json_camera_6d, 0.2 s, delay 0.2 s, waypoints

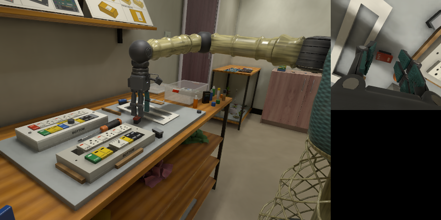R -102 -1 817, -4 94 34, -28 32 -91, 53. Base. Camera 1138, 5 -94 -34
{"arm": {"position": [-0.102, -0.001, 0.817], "rotation": [0.958, 0.135, -0.254, -0.284, 0.315, -0.905], "gripper": 0.053}, "base": [0.000, 0.000, 0.000]}

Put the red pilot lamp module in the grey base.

{"arm": {"position": [-0.102, 0.008, 0.820], "rotation": [0.956, 0.139, -0.257, -0.289, 0.314, -0.904], "gripper": 0.053}, "base": [0.000, 0.000, 0.001]}
